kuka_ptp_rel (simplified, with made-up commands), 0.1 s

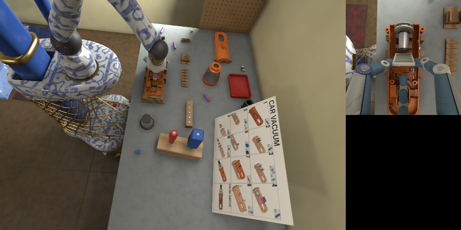R joints -1 21 -14 121 35 54 -8, 417 29 873, -7 41 -91, 86 -44 -27, 41, tips 0 -32 146, 29 17 146, -18 10 143. Torso joints 470. Base. Camera 471 -567 1582, 6 44 -90, 100 5 8

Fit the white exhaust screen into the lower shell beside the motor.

PTP_REL {A1 0.06, A2 0.16, A3 0.04, A4 -0.02, A5 0.09, A6 -0.10, A7 -0.13}
GRIP(26.4)
